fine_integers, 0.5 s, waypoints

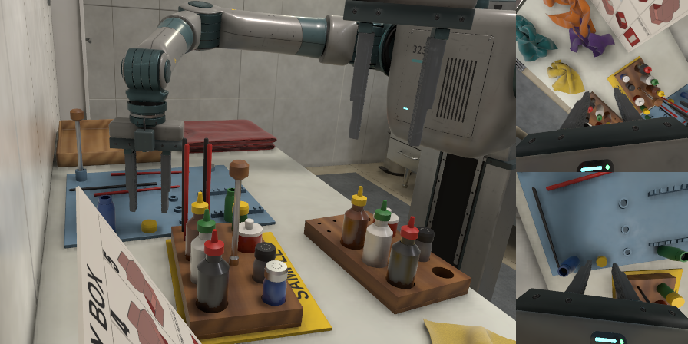R 686 -240 63, -1 0 -100, -82 58 0, 48. L 601 202 309, 1 0 -100, 64 -77 1, 57. Base. Camera 1044 499 429, -61 -72 -34, -77 63 7
68607,-23977,6286,14397,-27854,12,4824,60081,20175,30855,29471,10711,59,5717,0,0,0

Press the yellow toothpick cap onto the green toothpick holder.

68560,-24022,2420,14307,-27929,19,4824,60093,20215,30842,29460,10708,54,5717,33,-71,3
